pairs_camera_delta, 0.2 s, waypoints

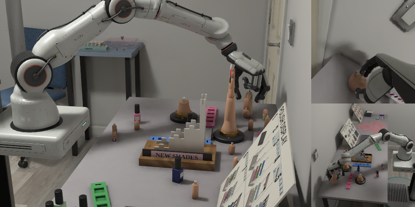R 368 -30 1710, 1 94 34, 95 9 -29, 52, tips 21 30 176, 34 103 178, 9 103 178, -14 57 94, -30 55 85. Base. Camera 627, -1 -94 -33

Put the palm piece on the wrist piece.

position x=+0 y=+0 z=+0 rotation rx=+0.0 ry=-0.4 rz=-0.4 grip=-1 thumb thumb_x=+0 thumb_y=+2 thumb_z=+0 index index_x=+0 index_y=-2 index_z=+0 middle middle_x=+0 middle_y=-2 middle_z=+0 ring ring_x=-1 ring_y=+0 ring_z=+0 little little_x=+0 little_y=+1 little_z=+0 | base forward=+0 left=+0 turn_left=+0.0
